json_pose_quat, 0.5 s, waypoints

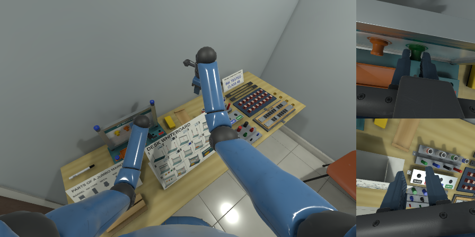R 718 -107 395, 29 0 -96, 84 -48 26, 33. L 650 249 169, 51 36 -78, 57 -82 0, 20. Base. Head 0 52. Camera 106 -1 918, 62 0 -78, 0 -100 0
{"right": {"position": [0.718, -0.107, 0.395], "rotation": [0.074, 0.850, 0.506, 0.129], "gripper": 0.033}, "left": {"position": [0.650, 0.249, 0.169], "rotation": [0.101, -0.901, -0.282, -0.313], "gripper": 0.020}, "base": [0.000, 0.000, 0.000], "head": [-0.001, 0.900]}

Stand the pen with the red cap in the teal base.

{"left": {"position": [0.645, 0.247, 0.169], "gripper": 0.029}, "head": [0.000, 0.902]}
